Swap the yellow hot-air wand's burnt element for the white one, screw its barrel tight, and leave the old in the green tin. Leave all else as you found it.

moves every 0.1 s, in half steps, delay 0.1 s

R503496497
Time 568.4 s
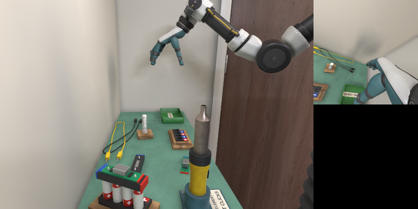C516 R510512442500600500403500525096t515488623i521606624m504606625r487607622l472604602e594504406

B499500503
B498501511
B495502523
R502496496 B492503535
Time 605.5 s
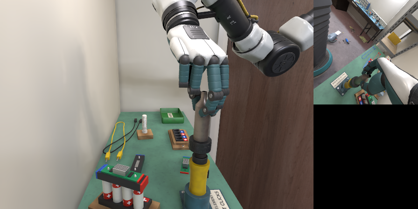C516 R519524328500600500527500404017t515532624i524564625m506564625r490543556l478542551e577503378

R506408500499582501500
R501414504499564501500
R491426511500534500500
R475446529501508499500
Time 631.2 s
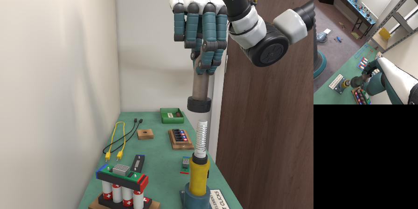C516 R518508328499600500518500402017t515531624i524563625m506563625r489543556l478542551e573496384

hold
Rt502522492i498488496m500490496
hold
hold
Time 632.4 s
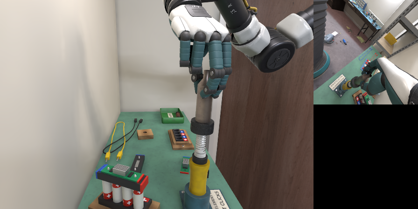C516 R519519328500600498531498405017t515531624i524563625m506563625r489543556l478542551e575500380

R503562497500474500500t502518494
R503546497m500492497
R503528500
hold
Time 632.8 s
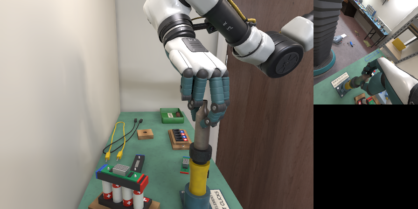C516 R519531327501600498544498410017t515531624i524563625m506563625r489543556l478542551e576503374

hold
hold
R504502499501528501500t502520493
R504502499503560500500
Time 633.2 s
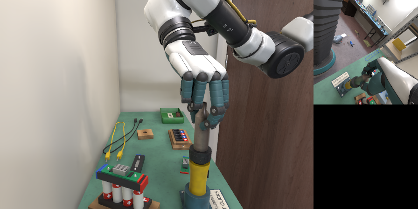C516 R519531327500600498544498410017t515530624i524563625m506562625r489543556l478542551e576503374

R504502499503596500500
R504502499501616499500
R504502499500626500500
R504502499499626501500
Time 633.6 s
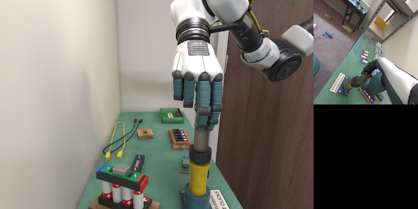C516 R519531328500600500485500401017t514531624i524563625m506563625r489543556l478542551e585507385

R503502497499622501500t504521493i497489496m500490496
R503502497500620500500
R503502497501618499500
R503502497501616499500t504522492i498488496
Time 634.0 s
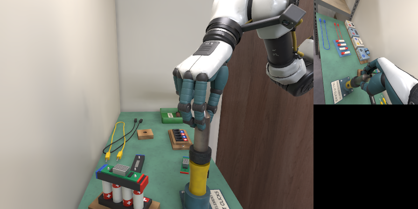C516 R519531328499600499420499440017t515531624i524563625m506563625r489543556l478542551e598517382

R503502497501616499500t504523492
R503502497501620499500
R503502497501626499500
R503502497501630499500
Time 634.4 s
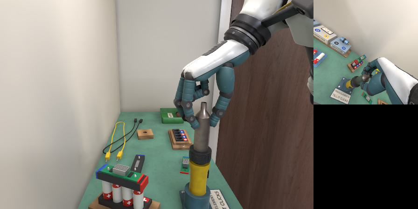C516 R519531328500600500401500510017t515531624i524563625m506563625r489543556l478542551e607524354

R503502497500634500500
R503502497500616500500
R503502497501594501500t503519494i498490497m499491497
R503500497501560499500t501508498i499496499m500496499
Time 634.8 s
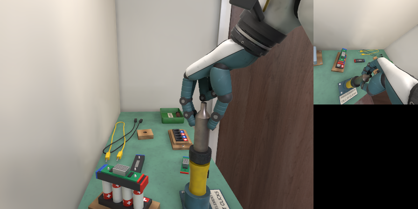C516 R519531327500600499437500577017t515531624i524563625m506563625r489543556l478542551e603519336

R503500497501534499500t500499500i500501500m500501500
R503500497500492500500t500497500i500503500m501503500
R504498499500454500500t501495500i500505500m500504500
R503496500499412501500
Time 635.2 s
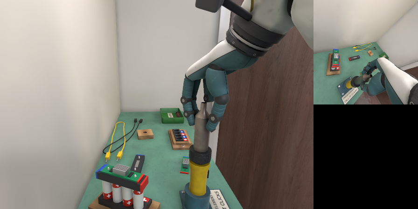C516 R519532327500600500447500585022t514528624i524565625m506566625r489543556l478542551e599516332

R504494502499386501500m500502500
R503496503499372501500
R503494503500370500500m500501500r500498504l501498503
R501494501500374500500m500501500r500499504l500499503
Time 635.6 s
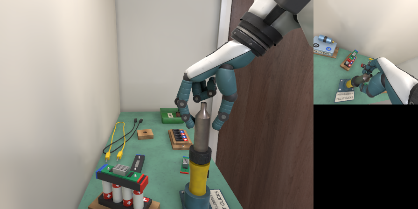C516 R519532327500600500404500529028t515525624i524569625m506568625r489543556l478542551e607522343

R501496499499380501500i500501500m500501500r500498507l500499504
R501496499499384501500l500499502
R501496499499386501500t500499501r500500504l501498504
R503496500499388499500r500500502
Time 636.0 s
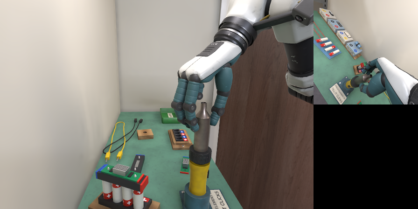C516 R519532328500600501411500454029t515525624i524569625m506569625r490540563l478540555e603522368

R501496499499384499500r500500502l501499503
R500496500499380499500
R499494499499376499500r500500502
R499494499499376499500t500503500i500498500m500499500l500500501
